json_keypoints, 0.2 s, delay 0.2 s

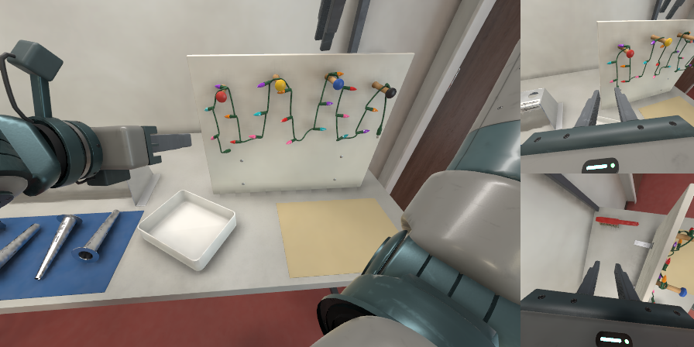R 487 -571 418, 31 -27 -91, -79 45 -40, 36. L 487 -152 279, 52 -74 -42, -77 -62 15, 36. Camera 121 -58 470, 60 -50 -62, -64 -77 0
{"right": {"points": [450.6, -537.9, 527.1, 509.5, -583.3, 428.9, 465.4, -558.0, 406.5]}, "left": {"points": [424.2, -62.7, 329.6, 465.5, -169.1, 283.3, 508.2, -134.4, 275.0]}}

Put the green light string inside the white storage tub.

{"right": {"points": [336.3, -492.9, 559.5, 412.6, -539.0, 474.5, 363.5, -538.7, 448.4]}, "left": {"points": [394.9, -160.1, 343.0, 446.4, -252.5, 279.9, 480.9, -209.9, 270.3]}}
